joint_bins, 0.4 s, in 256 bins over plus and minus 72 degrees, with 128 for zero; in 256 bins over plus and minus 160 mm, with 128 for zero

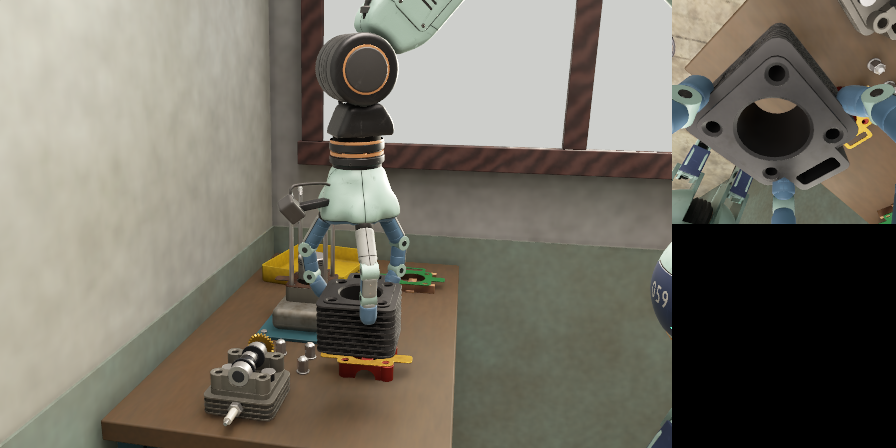R joints -14 39 93 -4 44 98, 510 121 160, -3 -3 -100, 16 -99 3, 86, tips 0 -59 146, 40 24 146, -41 23 146. Torso joints 299. Base. Camera 520 792 411, 2 -97 -25, -100 -3 1

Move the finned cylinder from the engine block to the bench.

128 138 127 127 118 129 128 128 128 128 128 128 128 128 128 128 128 128 128 128
